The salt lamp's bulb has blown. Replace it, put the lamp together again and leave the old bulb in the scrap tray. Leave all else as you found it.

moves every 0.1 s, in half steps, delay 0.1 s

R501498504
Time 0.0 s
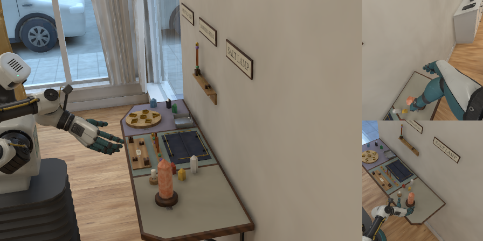C527 R434662552567547557555520419096t515488623i521606624m504606625r487607622l472604602e332626492

R500492506
R499482504e501492493
R499466504e501474493
R499454504e500458494
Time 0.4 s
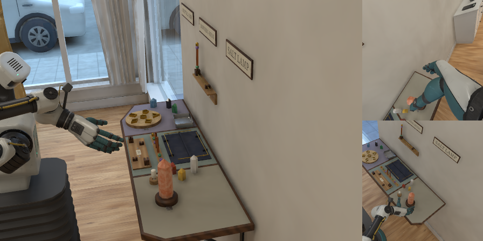C527 R434660552567547557555520419096t515488623i521606624m504606625r487607622l472604602e332625492

R499446504e499452499
R501446504e499452499
R501450504e500456497
R501458504e503460494
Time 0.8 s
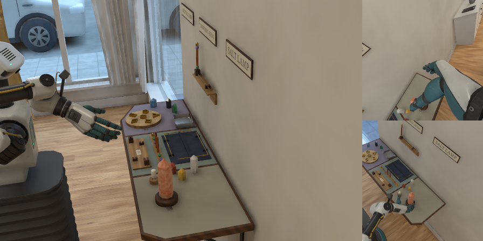C527 R434649552567547557555520419096t515488623i521606624m504606625r487607622l472604602e330613494

R501462504e504460493
R504458504e504458496
R503460506e504460496
R501460504e504462493
